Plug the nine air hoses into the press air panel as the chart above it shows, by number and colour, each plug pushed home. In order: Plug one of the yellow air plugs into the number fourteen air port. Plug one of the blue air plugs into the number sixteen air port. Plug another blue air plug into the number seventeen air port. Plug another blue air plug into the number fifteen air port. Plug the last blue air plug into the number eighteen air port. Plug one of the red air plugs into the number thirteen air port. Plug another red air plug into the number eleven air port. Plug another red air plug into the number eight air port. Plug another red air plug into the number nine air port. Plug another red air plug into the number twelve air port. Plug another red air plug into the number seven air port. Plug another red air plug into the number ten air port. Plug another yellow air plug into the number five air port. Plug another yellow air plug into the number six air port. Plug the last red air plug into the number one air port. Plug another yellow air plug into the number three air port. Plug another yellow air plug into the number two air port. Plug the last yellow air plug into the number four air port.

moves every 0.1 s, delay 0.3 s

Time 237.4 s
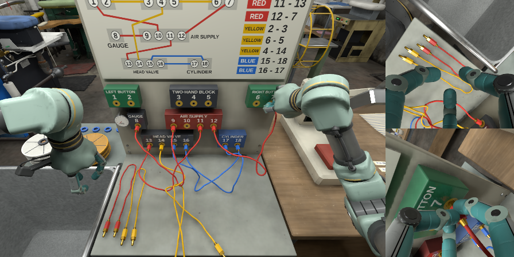C540 R568586382499557582502582443005t500505635i510508645m488506646e600603297 L429609324487599505407486535027t500522647i518489646m482490646e374552289 E500540

R500498495t500475511i506502501m495504500 L509501501493461500500
Rt500478509i508505502m493506502e498504498 L512507500491447501500
R500496491501500500500t500488504i509505502m492506502 L514518499490437504500
R501495487t500491503i505503501m496503501 L514530499489432507500
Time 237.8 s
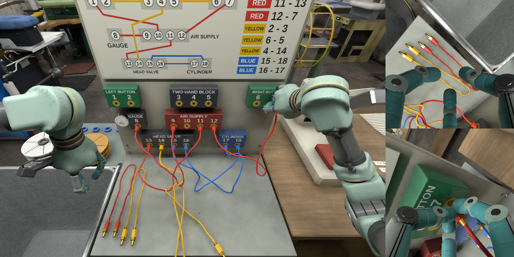C540 R568586381500556583501583444004t500496640i511506645m488506645e600603296 L429609323487599501403487523027t500522647i518489646m482490646e375551289 E500540

R501491476499501501500t500492503i501501500 L514545500488431511500
R501489464496503503500 L514557500488433514500
R501488451491507508500t500500501m500499500 L513566500488439516500
R501489442487512512500t500501500e536459498 L511570500489446516500
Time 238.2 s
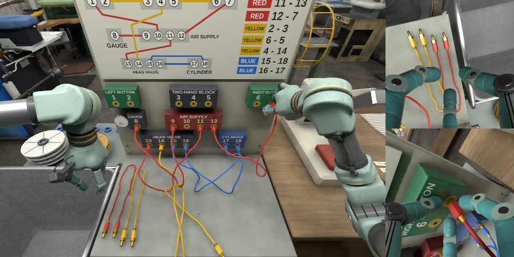C540 R568585378500556583501583444028t500479646i519511647m481511647e600604295 L433615322489598482409482462027t500522647i518489646m482490646e380548295 E500540

R502494437482518516500t500502499e555431493 L509566499491455515500
R505501434477524519500i500499500e560412488 L507558499493464513500
R508509432473530521500 L506549499495471512500
R510520430469537522500 L504534499497480508500
